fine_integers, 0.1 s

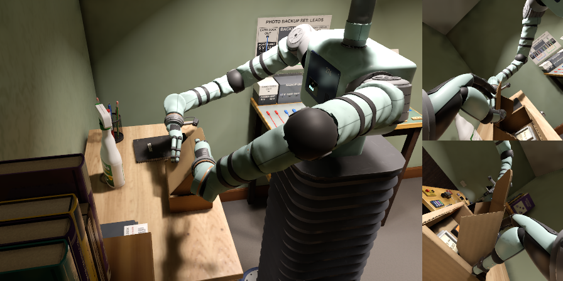R 495 -58 100, 15 51 -85, 5 85 52, 79, tips 11 -7 104, 18 84 106, 4 85 105. L 421 69 186, -10 -67 -74, -12 74 -66, 36, tips 12 -15 104, 18 -64 105, 3 -64 105. Base. Camera 549 881 773, -15 -83 -54, -99 17 1
49485,-5816,9962,1284,28963,8052,7887,1117,-674,10424,1759,8400,10590,368,8547,10544,42117,6910,18581,1090,-28028,10754,3582,1242,-1525,10424,1771,-6365,10511,339,-6369,10530,0,0,0

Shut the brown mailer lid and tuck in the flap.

49590,-5663,9396,1224,28934,8190,7871,1322,-653,10510,1759,8526,10588,371,8566,10542,41781,5540,18133,676,-28698,11029,3605,1250,-1509,10425,1772,-6394,10507,342,-6348,10525,2,4,1
